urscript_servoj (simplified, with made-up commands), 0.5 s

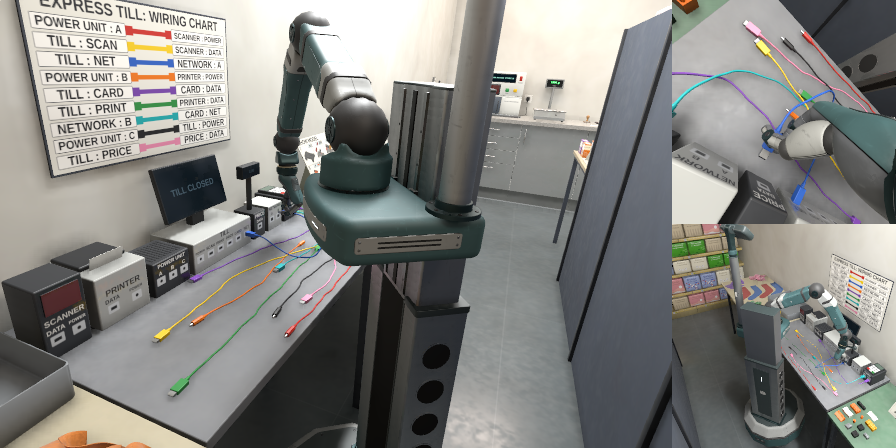R joints 83 53 96 37 141, 135 -516 887, 43 -33 -84, -59 61 -54, 0, tips 50 54 111, 20 46 119, 5 37 70. Torso joints 752. Base. Camera 291 746 1343, -24 -90 -36, -97 24 5
servoj([1.4457, 0.9280, 1.6723, 0.6391, 2.4554])
rq_move(255)
set_thumb([0.050, 0.054, 0.111])
set_index([0.020, 0.046, 0.119])
set_middle([0.005, 0.037, 0.070])
set_torso([0.752])
set_base([0.000, 0.000, 0.0000])

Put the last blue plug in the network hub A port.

servoj([1.4389, 1.0895, 1.4472, 0.7004, 2.5026])
set_thumb([0.045, 0.055, 0.112])
set_index([0.020, 0.045, 0.119])
set_middle([0.006, 0.037, 0.071])
set_base([0.000, 0.000, 0.0006])
